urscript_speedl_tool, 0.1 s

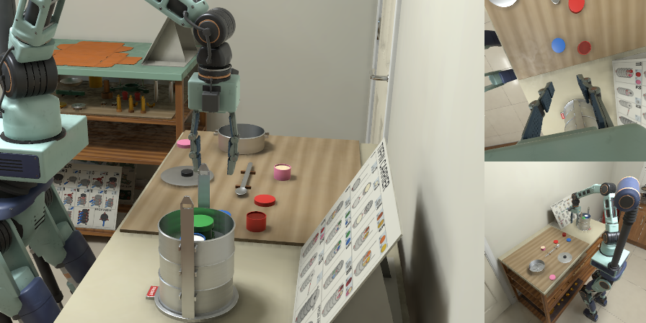R -49 516 1334, 0 100 6, 99 1 -13, 57. Base. Camera 1552, 1 36 93, 100 -2 0

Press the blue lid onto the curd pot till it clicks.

speedl(in_tool([0.176, -0.010, 0.152, 0.01, -0.19, 0.00]), a=5)
rq_move(149)
set_base([0.000, 0.000, 0.00])
